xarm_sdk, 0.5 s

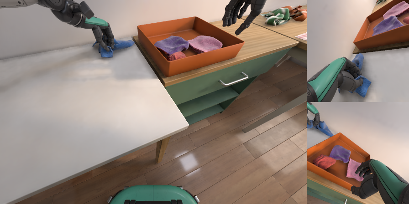R 641 -251 951, 9 3 -100, 94 32 10, 37, tips 15 21 125, 21 73 125, 4 73 125, -12 74 122, -28 76 109. L 730 197 839, 9 -6 -99, -89 45 -11, 8, tips 15 -36 125, 21 -59 125, 4 -58 126, -12 -58 122, -28 -61 109. Base. Head 0 32. Camera 247 0 1084, 59 0 -81, 0 -100 0
right.set_servo_cartesian([641.4, -251.0, 950.6, 174.5, 0.0, 108.8])
right.set_gripper_position(332)
right.move_thumb(14.7, 20.6, 124.6)
right.move_index(21.5, 73.0, 125.2)
right.move_middle(3.7, 73.2, 125.1)
right.move_ring(-12.3, 74.0, 121.6)
right.move_little(-27.8, 76.0, 109.3)
left.set_servo_cartesian([729.8, 197.1, 838.9, -173.7, -0.7, -117.1])
left.set_gripper_position(68)
left.move_thumb(15.4, -35.9, 124.7)
left.move_index(21.0, -59.2, 125.4)
left.move_middle(4.3, -58.0, 125.7)
left.move_ring(-12.4, -57.7, 121.8)
left.move_little(-27.5, -60.9, 109.0)
base.move(0.0, 0.0, 0.0)
head.move(-0.1, 32.0)

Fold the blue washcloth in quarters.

right.set_servo_cartesian([641.3, -250.9, 950.7, 174.5, 0.0, 108.8])
right.set_gripper_position(333)
right.move_thumb(14.8, 20.1, 124.6)
right.move_index(21.4, 73.0, 125.1)
right.move_middle(3.7, 73.3, 125.1)
right.move_ring(-12.2, 74.0, 121.6)
right.move_little(-27.8, 76.2, 109.3)
left.set_servo_cartesian([729.8, 197.1, 839.0, -173.7, -0.7, -117.1])
left.set_gripper_position(0)
left.move_thumb(15.0, -43.1, 124.9)
left.move_index(21.2, -49.1, 125.2)
left.move_middle(4.1, -47.0, 125.2)
left.move_ring(-12.5, -47.3, 122.0)
left.move_little(-27.7, -51.5, 109.1)
base.move(0.0, 0.1, 0.0)
